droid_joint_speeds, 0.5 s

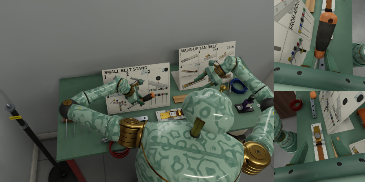R joints 91 30 -81 73 -82 95 -100, 511 -59 255, -27 65 -71, 92 39 0, 65. L joints 56 80 -62 126 -100 62 -50, 390 248 158, 20 -55 -81, -94 -33 -1, 26. Torso joints 377. Base. Camera -340 147 1188, 61 11 -79, 21 -98 3

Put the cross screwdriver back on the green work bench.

[0.00, 0.00, 0.00, 0.00, 0.00, 0.00, 0.00, 0.41, -0.14, 0.57, 0.00, -0.32, 0.49, 0.25, -1.10, 1.00, 0.000, 0.000, 0.000, 0.000]
